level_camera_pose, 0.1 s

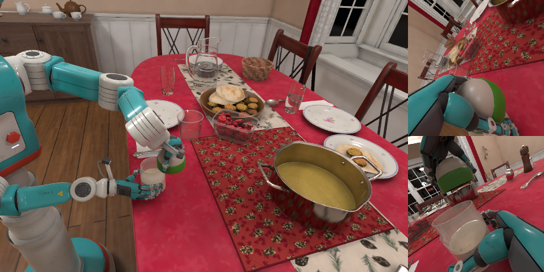R -118 495 472, 61 18 77, 78 0 -62, 63, tips 10 -13 78, 14 75 79, 3 75 80, -8 76 77, -19 74 64. L -49 406 453, 0 100 -1, -44 0 -90, 63, tips 10 9 81, 14 -71 81, 3 -69 83, -9 -66 80, -18 -65 69. Camera 1298, 4 58 81, 100 -7 0
R470624368561518577578500438063t500500500i500500500m500500500r500500500l500500500 L488602363500600499456500410063t500500500i500500500m500500500r500500500l500500500

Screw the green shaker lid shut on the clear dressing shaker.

Rm500500501r500499500l501501500 L482602366500600500479500402054t498473501i499516503m500510500r501507501
